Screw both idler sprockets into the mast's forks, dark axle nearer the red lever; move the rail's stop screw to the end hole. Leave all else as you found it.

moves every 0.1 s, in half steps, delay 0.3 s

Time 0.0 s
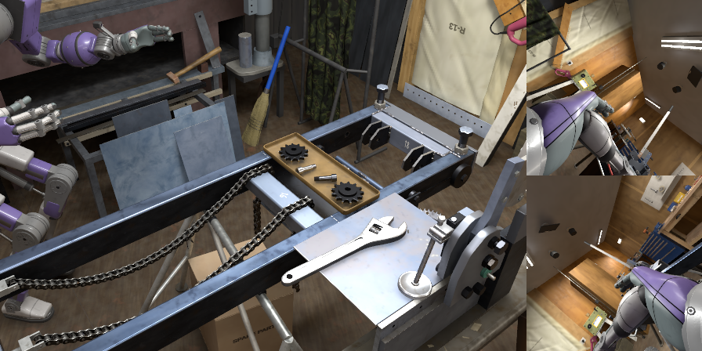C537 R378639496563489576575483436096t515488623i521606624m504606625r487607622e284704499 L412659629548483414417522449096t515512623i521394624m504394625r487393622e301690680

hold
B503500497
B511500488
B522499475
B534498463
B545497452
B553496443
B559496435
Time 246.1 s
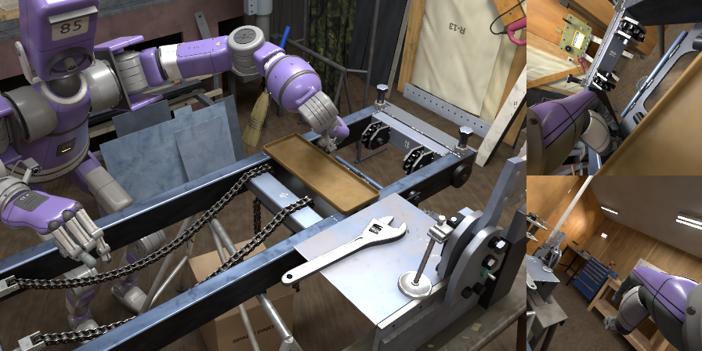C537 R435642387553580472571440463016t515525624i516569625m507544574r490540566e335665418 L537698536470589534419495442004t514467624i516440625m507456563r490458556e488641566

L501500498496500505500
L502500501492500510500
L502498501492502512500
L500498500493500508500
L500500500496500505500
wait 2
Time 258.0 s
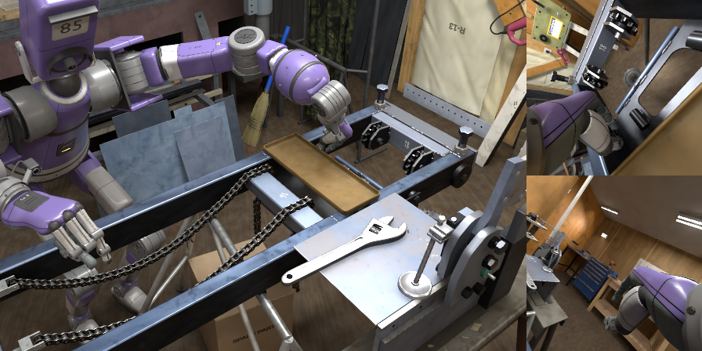C537 R436642387553580472571440463016t515525624i516569625m507544574r490540566e335665418 L537698536459587526420479444004t515468624i516441625m507456563r490458556e488641567

hold
L501498496500500500500
hold
hold
hold
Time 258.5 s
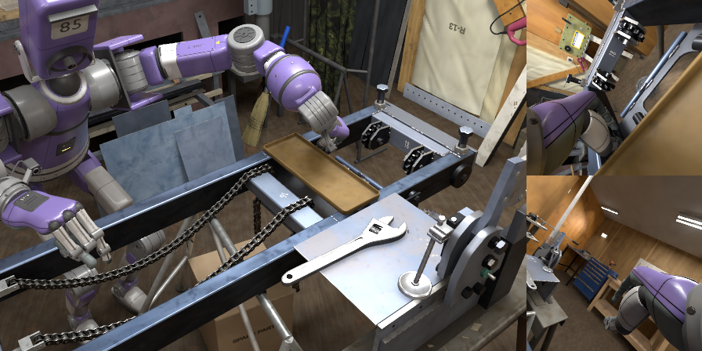C537 R436642387553580472571440463016t515525624i516569625m507544574r490540566e335665418 L537698536470589534419495442004t514468624i516441625m507456563r490458556e488640566

L501498498496500505500
L500498500492500510500t504484495m500499499r500499500
L499498502492502510500
L500498500493502508500
L500498500496500505500
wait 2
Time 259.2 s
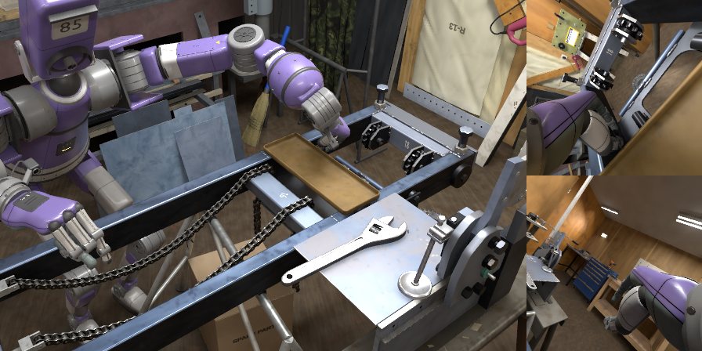C537 R436642387553580472571440463016t515525624i516569625m507544574r490540566e335665418 L537698536466589531419488443005t516467624i516440625m507455563r490457556e488640567

Lt501492498i501508498
Lt499500500i500501500
Lt500501500i500499500
Lt500502500i500499500
Lt501502500i500499500
Lt501503500i500498500
Lt500502500i499497499
Li500498499
Li500498500m500500502r500502504
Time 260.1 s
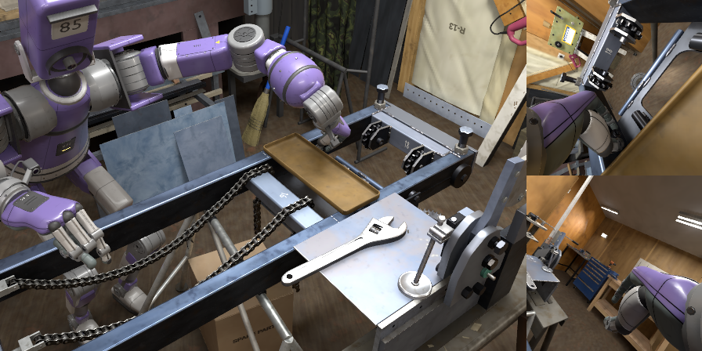C537 R435642387553580472571440463016t515525624i516569625m507544574r490540566e335665418 L537698536464589530419486443009t516470624i515437626m507455562r490457556e488640567

Lt499501500i500498500m500501507r500501505
Lm500501505r500501505
Lm500501507r500501505
L502500501496500507500m500500505r500501505
L502502501491500516500m500500505r500501504
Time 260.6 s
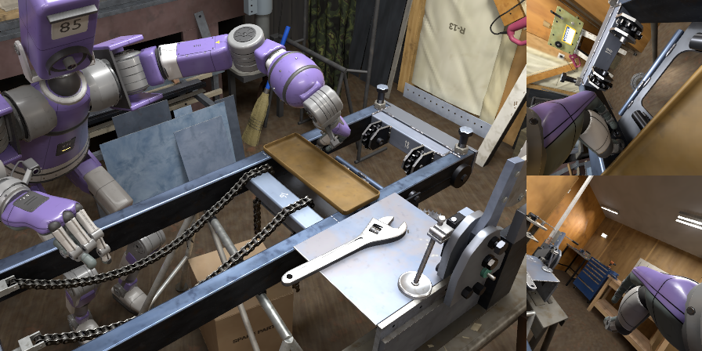C537 R435642387553580472571440463016t515525624i516569625m507544574r490540566e335665418 L537698536464589530419486443012t515472624i515434625m507456567r490458560e488640567

L503502503484500522500
L505502504481500527500
L505502504480500529500
L506502502479500531500
L503502503480500529500m499500501
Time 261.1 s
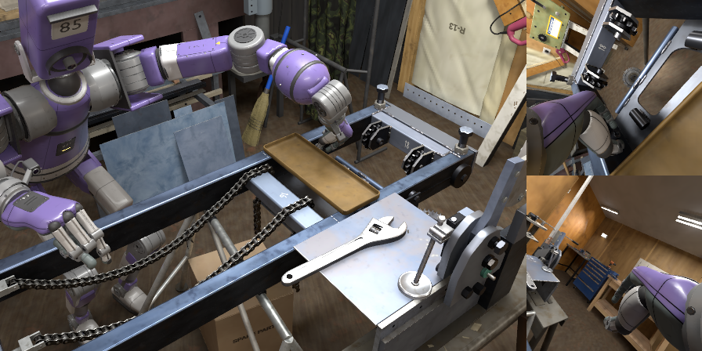C537 R436642387553580472571440463016t515525624i516569625m507544574r490540566e335665418 L537698536453586522422472445012t515472624i515433625m507457573r490460566e488641567

L503502503481500525500
L502502501486500518500m500500501
L502502501
hold
hold
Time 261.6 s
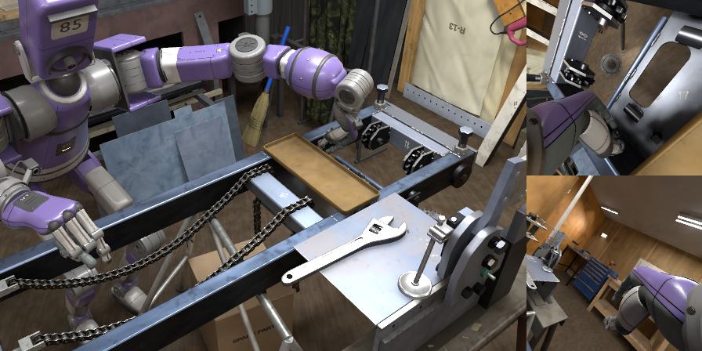C537 R435642387553580472571440463016t515525624i516569625m507544574r490540566e335665418 L537698537432573507433443453012t515472624i515433625m506457574r490460566e489644561

Lt500498500i500502500
Lt500496500i500504500
Lt500496500
Lt500496500i500504500
Lt500499500i500504500
Lt500501500i500504500
Lt500499500i500501500
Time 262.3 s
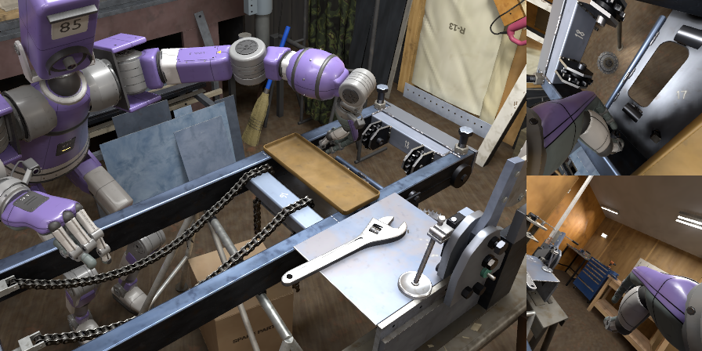C537 R435642387553580472571440463016t515525624i516569625m507544574r490540566e335665418 L537698537431572506434441453008t515470624i515436625m507457574r490460566e489645559

Lt501493498i501506498m500500499r500500499
Lt501486496i502512496m500500497r500500497
Lt502482494i503516494
Lm500500497r500500497
Lt501484495m500500497r500500497
L500500500m500500497
Lm500500497r500500497
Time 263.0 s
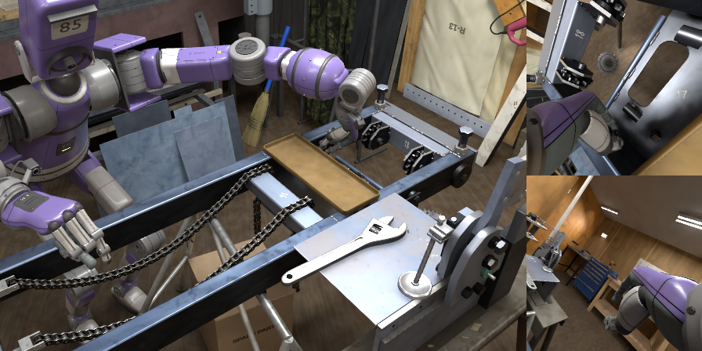C537 R435642387553580472571440463016t515525624i516569625m507544574r490540566e335665418 L537698537431572506434441453004t515468624i516440625m507456572r490460564e489645559

L500500500501500498500m500500497
L499498497508500490500m500500497r500499497
L497498497515500480500
L497496497520500471500t502484495m500500497r500499498
L495496496521500467500
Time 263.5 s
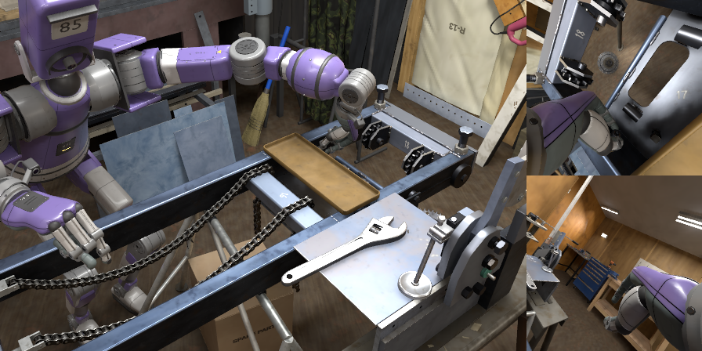C537 R435642387553580472571440463016t515525624i516569625m507544574r490540566e335665418 L537698537432573506434442453004t515467624i516440625m507456568r490460559e489645560

L495498496523500468500
L496498494523500469500m500499498r500499499
L496498494523500469500
L497498495519500473500
L498500493513500481500
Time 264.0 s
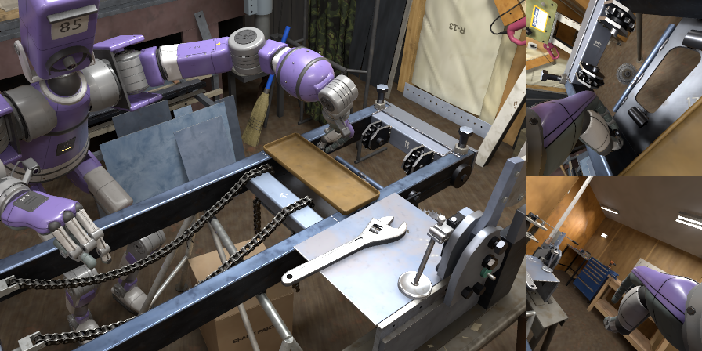C537 R435642387553580472571440463016t515525624i516569625m507544574r490540566e335665418 L537698536451585520422469445004t515467624i516440625m507456564r490458557e489641567

L500500494508500490500
L501500498504500495500
hold
hold
hold
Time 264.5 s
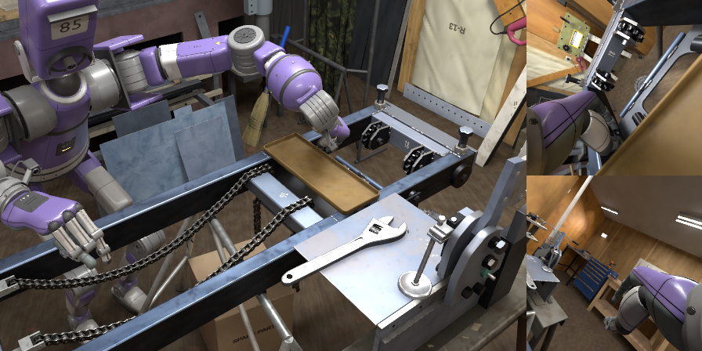C537 R435642387553580472571440463016t515525624i516569625m507544574r490540566e335665418 L537698535470589533419494442004t515467624i516440625m507455562r490458556e488640566

hold
L503500499
L506500500
L515500505503500499500
L523500512503500497500
L531500521504500493500e502498494
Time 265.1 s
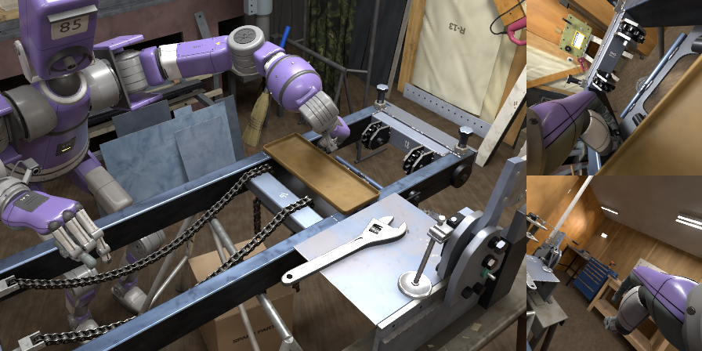C537 R435642387553580472571440463016t515525624i516569625m507544574r490540566e335665418 L538698535470589534419495442004t515467624i516440625m507455562r490458556e488640566

L534500524505502491500e501498498
L534500524509500486500e499498497
L534500524513500479500e501504496
L534500526516500476500e502504492
L534502526519502475500e501508496
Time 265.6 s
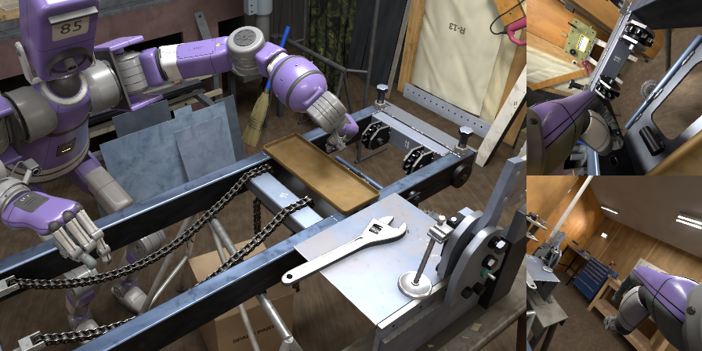C537 R436642387553580472571440463016t515525624i516569625m507544574r490540566e335665418 L545698540475589537418501443004t515467624i516440625m507455562r490458556e488640564

L534500524519500473500
L531502523519500475500
L525502519515500480500e501516498
L518500514509500484500e504520501
L510500508505500491500e501512503
